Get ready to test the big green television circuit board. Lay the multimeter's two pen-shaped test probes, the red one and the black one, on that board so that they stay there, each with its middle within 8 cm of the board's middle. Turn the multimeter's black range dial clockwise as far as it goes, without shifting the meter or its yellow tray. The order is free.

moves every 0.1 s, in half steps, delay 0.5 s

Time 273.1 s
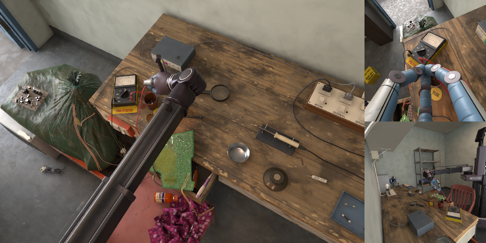C561 R446720409431558543572564528000t500494648i505503648m494505648e476684361

R500492498e498492500
R500478498e498478500
R500458500e500460500
R500442500e502448500
R500432500e504444497
R500430500e504442497
R500436500e502444498
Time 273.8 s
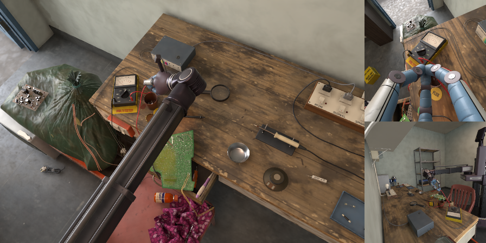C561 R446720409431558543572564528000t500494648i505503648m494505648e476684361

R500448500e496444503
R500468500e496462503
hold
hold
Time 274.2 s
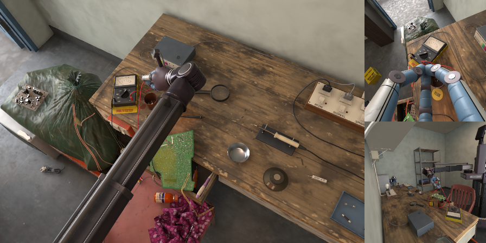C561 R446712409431558543571564528000t500494648i505503648m494505648e476676361

hold
hold
hold
hold
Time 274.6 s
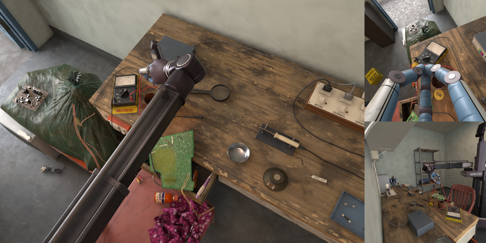C561 R446703409431558543572564528000t500494648i505503648m494505648e476667361

hold
hold
hold
hold
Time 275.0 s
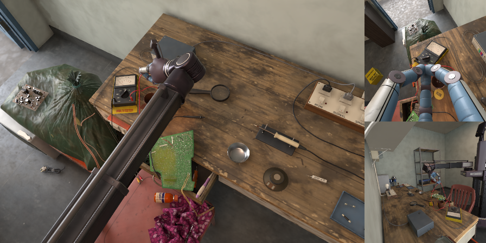C561 R446702409431559543572564528000t500494648i505503648m494505648e475666361

hold
hold
R493498491500500502500
R485494482
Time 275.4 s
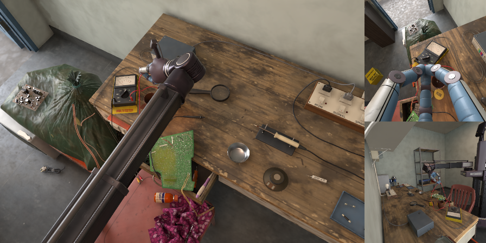C561 R446702409431559543572564528000t500494648i505503648m494505648e475666361

R473490467503500504500
R468488458503500506500
R463486452505500505500
R461484453505500507500
